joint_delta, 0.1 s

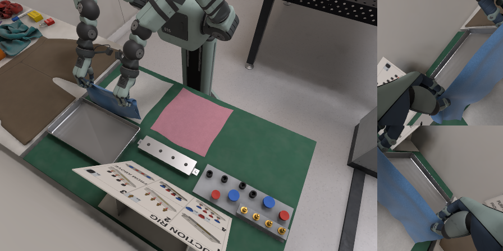R joints 136 28 53 107 56 0 -15, 541 -146 123, -2 0 -100, 100 1 -2, 2, tips 11 33 104, 18 44 106, 3 53 106, -10 42 103. L joints 151 -9 29 103 24 -12 15, 541 35 125, 1 0 -100, -100 -1 -1, 1, tips 12 -31 104, 17 -44 105, 3 -45 105, -11 -40 102. Torso joints 620. Base. Camera 868 515 802, -45 -27 -85, -51 86 -1

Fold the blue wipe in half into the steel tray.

R481487492460485498479498t502502499i500497499m500500500r500500500 L472494487463495496487499t500499500i500501500m500500500r500499500 B500500500
